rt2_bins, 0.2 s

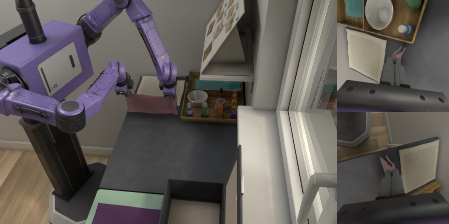R 258 217 905, -15 39 -91, -32 85 42, 4. L 460 293 905, -14 39 -91, 32 -85 -41, 4. Base. Camera 1075 -710 1829, -41 63 -66, 87 49 -7

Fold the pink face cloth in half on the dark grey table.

0 128 129 130 130 128 128 243 128 129 130 130 129 128 244 128 128 128
